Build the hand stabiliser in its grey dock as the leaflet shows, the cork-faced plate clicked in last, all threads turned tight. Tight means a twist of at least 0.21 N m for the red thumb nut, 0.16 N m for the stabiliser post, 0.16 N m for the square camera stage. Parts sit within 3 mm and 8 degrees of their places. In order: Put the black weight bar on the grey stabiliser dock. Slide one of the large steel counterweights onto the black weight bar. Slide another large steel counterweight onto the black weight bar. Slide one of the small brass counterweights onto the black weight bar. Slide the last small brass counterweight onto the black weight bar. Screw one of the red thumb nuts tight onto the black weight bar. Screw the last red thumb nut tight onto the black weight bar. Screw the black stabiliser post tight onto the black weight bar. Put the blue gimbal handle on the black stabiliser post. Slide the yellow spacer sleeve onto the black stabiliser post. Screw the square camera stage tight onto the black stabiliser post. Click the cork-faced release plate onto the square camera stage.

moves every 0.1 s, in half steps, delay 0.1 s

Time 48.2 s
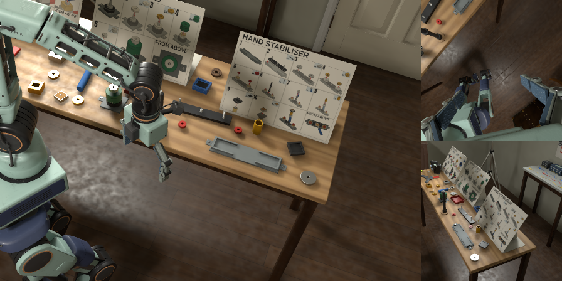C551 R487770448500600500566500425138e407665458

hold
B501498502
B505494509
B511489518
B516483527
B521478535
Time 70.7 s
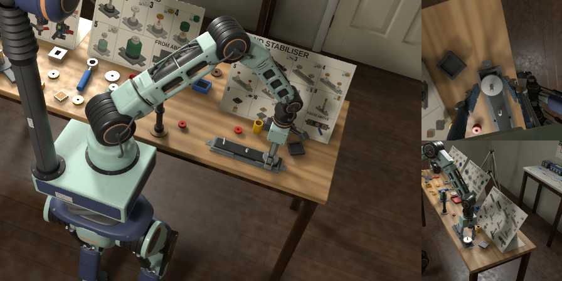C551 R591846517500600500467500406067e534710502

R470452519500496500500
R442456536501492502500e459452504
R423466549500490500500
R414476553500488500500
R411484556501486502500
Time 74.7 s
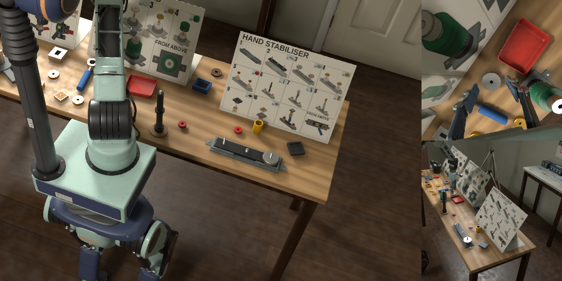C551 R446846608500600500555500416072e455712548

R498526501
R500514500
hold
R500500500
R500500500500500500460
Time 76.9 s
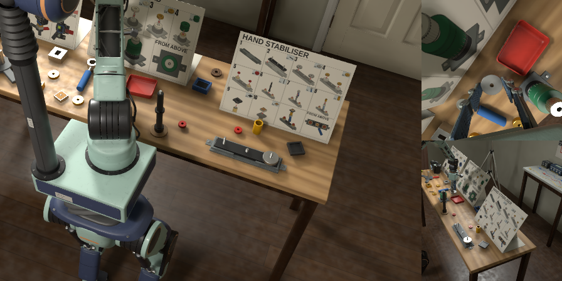C551 R449844607500600500555500416054e456710547

R595470448
R598482445
R599486447e562470471
R596486446
R598486443
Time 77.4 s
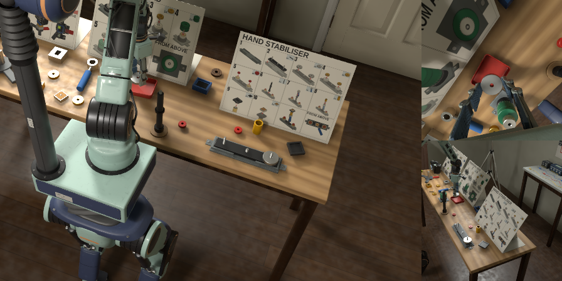C551 R474837593500600500555500416054e471698538

R593488440
R592488439
R593486434
R592486432
R588486433
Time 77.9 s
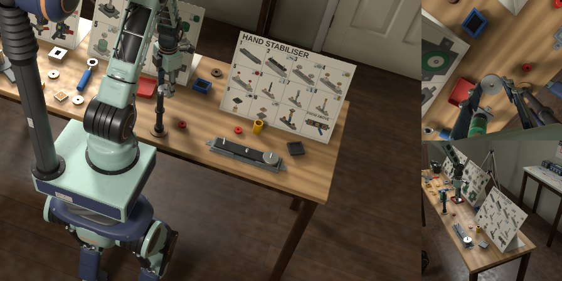C551 R500834577500600500555500416054e486691528

R588488431
R587488428
R584488424
R584486424
R581488423
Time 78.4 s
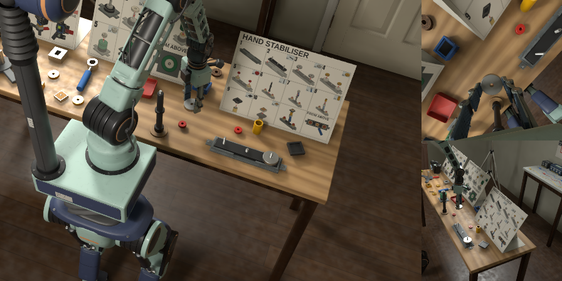C551 R523830558500600500555500416054e499687516

R581490421
R579496422
R576508427
R565518438e545516468
R542526460
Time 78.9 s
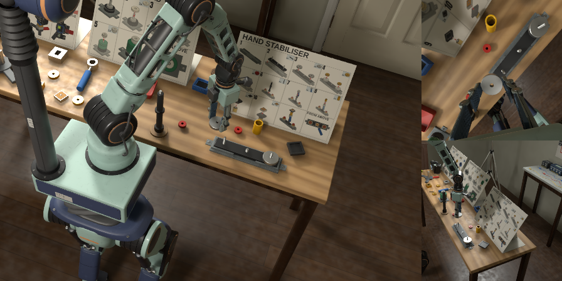C551 R545829537499600500555500416054e510686503

R519528482
R505518494
hold
R500498500
hold
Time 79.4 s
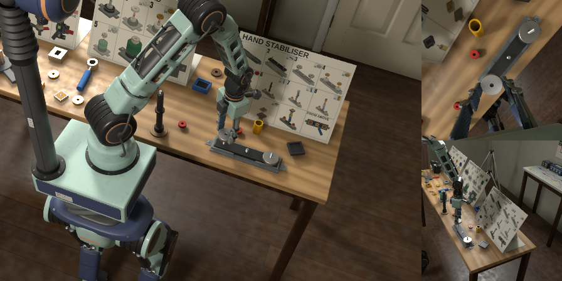C551 R551835531500600500555500416054e516690501

hold
R500504500
R500508500
R501512502
R501514502
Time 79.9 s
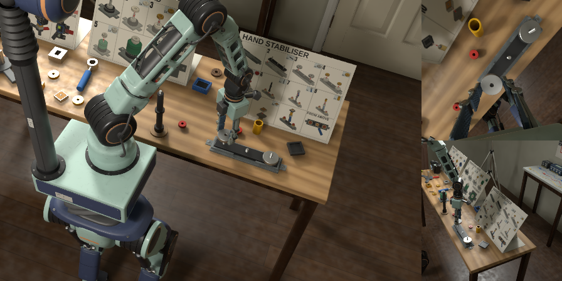C551 R551836531500600500555500416054e516690502

hold
R499502498
hold
hold
R501516502
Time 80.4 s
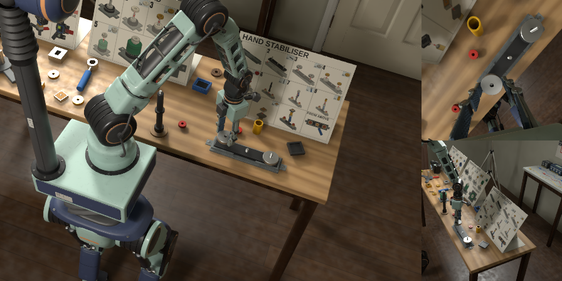C551 R551838531500600500555500416054e517692503

R500532500
R500536500
R500528500
R500516500
R500508500500500500513
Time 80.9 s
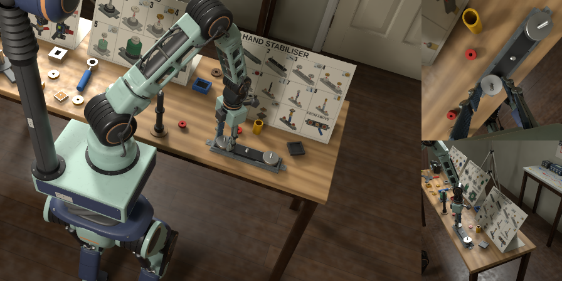C551 R551845531500600500555500416054e521696506

hold
hold
hold
hold
hold
R500478500500500500491
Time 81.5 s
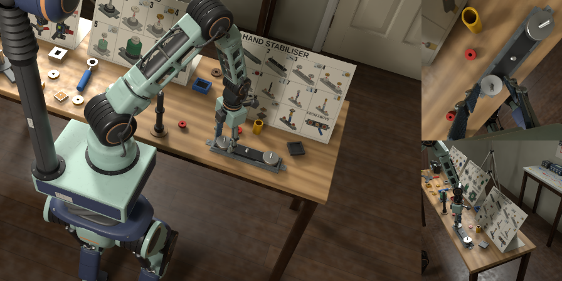C551 R551846531500600500555500416067e521697506

R498450501500498500500
R489422503500490500500
R478408509500484500500
R458408521500480500500
R438420529500478500500
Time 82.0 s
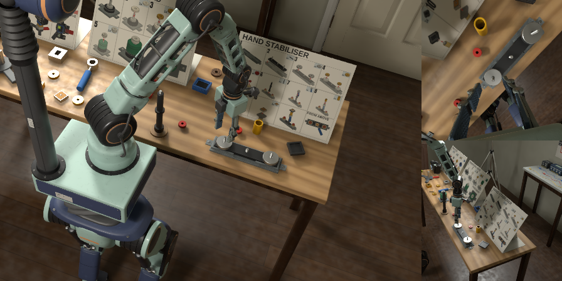C551 R548831532500600500560500420058e513687500

R418440540500474500500
R408460543498472501500
R403480546499470502500
R401492547501470502500
R399498545501468502500
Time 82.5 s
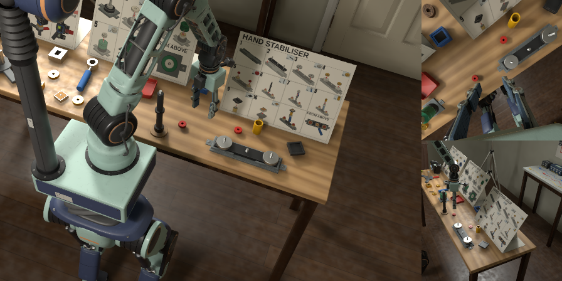C551 R527817542501600500578499437058e496677498

R401498545500466500500
R399500545500466500500
R398502542501466502500e479500519
R397502540501464502500e481502520
R398500537501464502500
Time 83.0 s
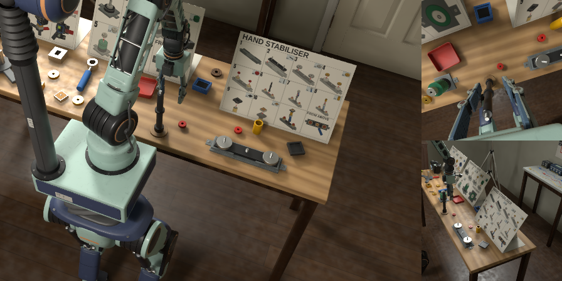C551 R499816554501600500593499464058e487675503

R396500536501464502500
R393500533501464502500
R394500530500464500500
R394500530500464500500
R394500528501466502500
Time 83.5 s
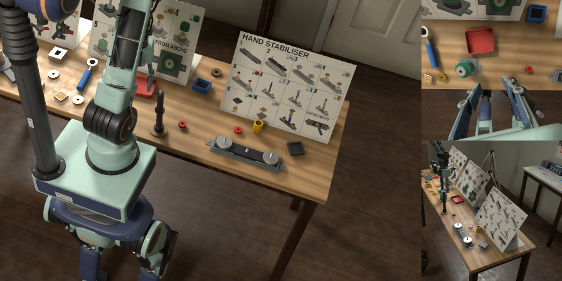C551 R471816564501600500600499497058e479677510

R392502524499466502500
R394502522501468502500
R394506522501470502500
R395518519501470502500
R400534520500472500500
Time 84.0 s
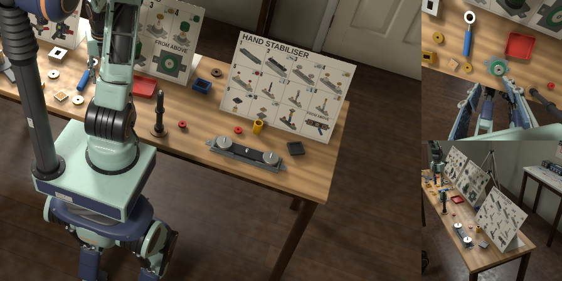C551 R442817570500600500596500528058e469681519

R412554519500474500500
R425572514501476502500e463556564
R449584511501480502500e470560559
R471584507502484501500
R486566502502490501500
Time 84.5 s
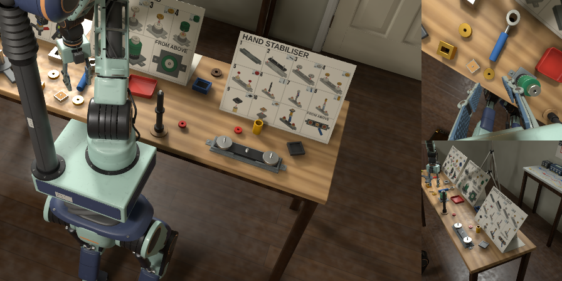C551 R420833574501600499586500550058e458694535

R496544499
R502522499501498502500
hold
hold
hold
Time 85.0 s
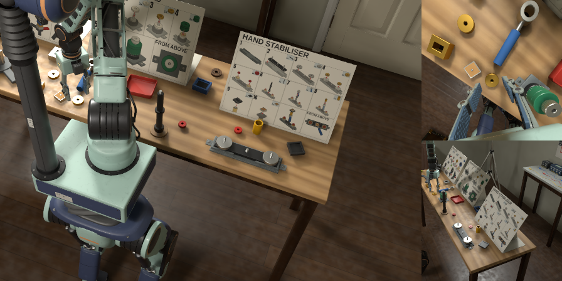C551 R418844575500600500584500555058e455701541

hold
R500518500
R501534502500500500495
R501536502
R502528501
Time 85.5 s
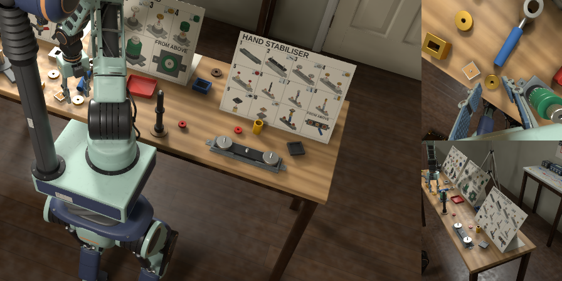C551 R418848575500600500584500555053e454703542

R500516500
hold
hold
R500500500500500500460
R500500500500500500460
R500500500500500500460
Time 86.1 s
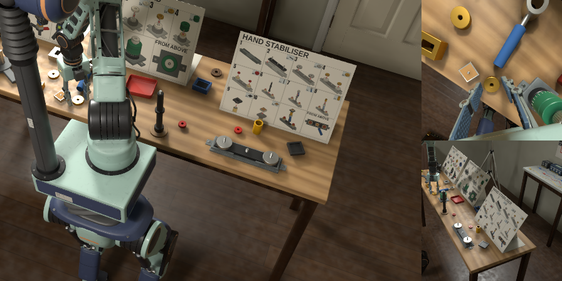C551 R418851575500600500584500555053e452706544

R500500500500500500460
R500500500500500500490
R500500500500500500490
R500500500500500500490
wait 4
R500478500
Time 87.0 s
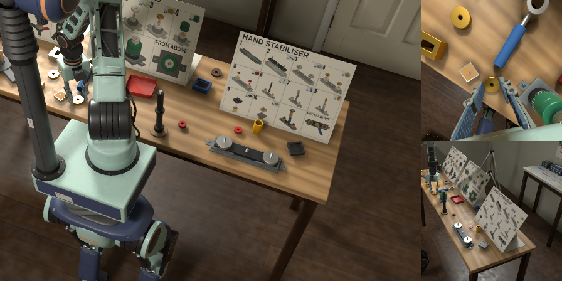C551 R418851575500600500584500555040e452706544

R502454499
R511424501
R521408502
R540404502
R559416503
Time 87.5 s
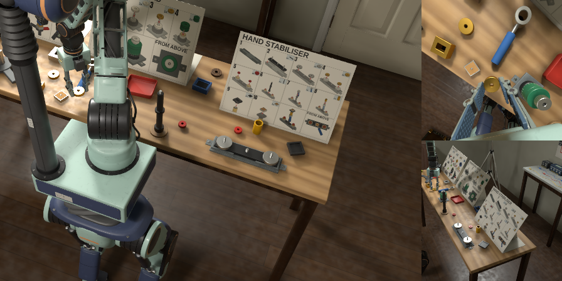C551 R420836575500600500584500555040e458696537

R578434503
R594448505499500498500
R600464505
R602476506e558486472
R608486505
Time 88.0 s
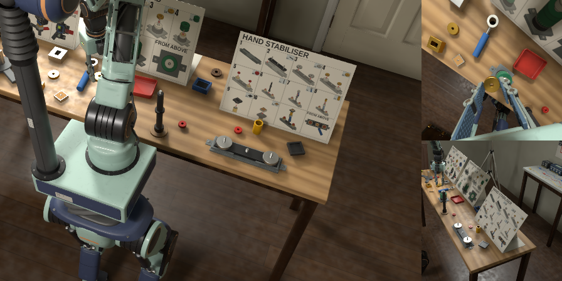C551 R442819576500600500584500555040e473685525

R609490502
R608490497
R604488491
R605488487
R605490481
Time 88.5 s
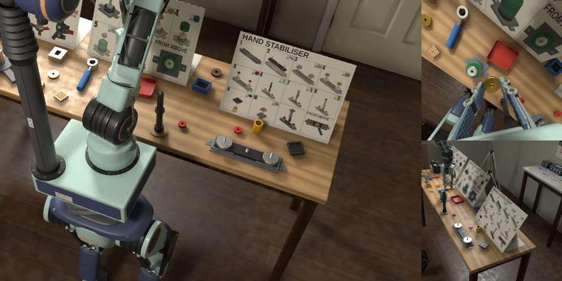C551 R471816576500600500584500555040e487683517

R605490474
R601488469
R600488463
R598488458
R594488453
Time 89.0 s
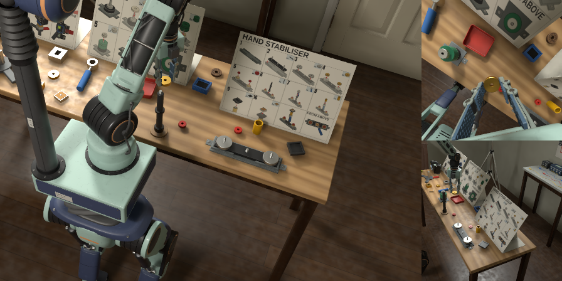C551 R499813569500600500584500555040e497681507

R593488447e527494452
R586490440
R585490435
R582492433
R582496431
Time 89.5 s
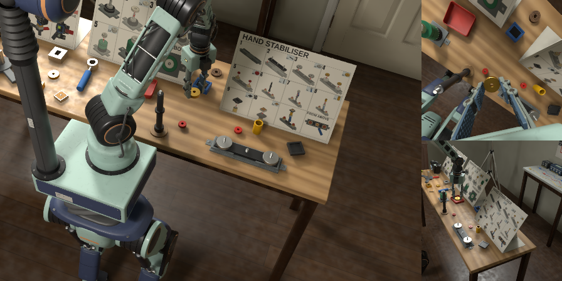C551 R524810554500600500584500555040e504679494

R580508434
R577524437
R570548441
R558568451
R541580469
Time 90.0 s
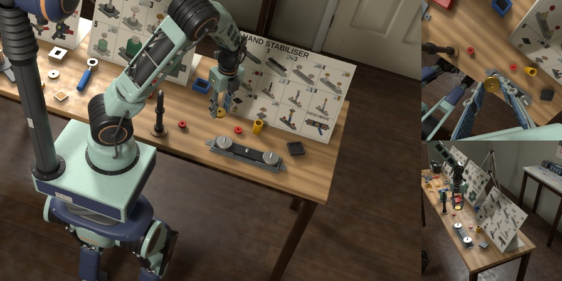C551 R544816536499600500584500555040e512682485

R522580483
R506562494
R502540499
R500518500
R498506501
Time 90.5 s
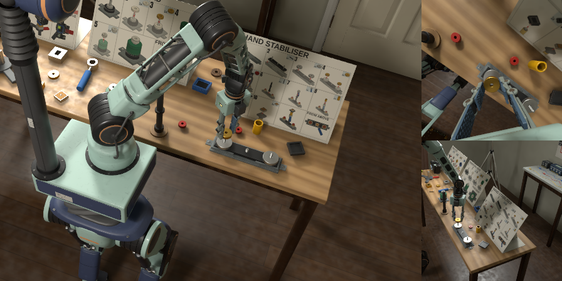C551 R551834531500600500584500555040e523691490

hold
hold
hold
R500504500
R498510501
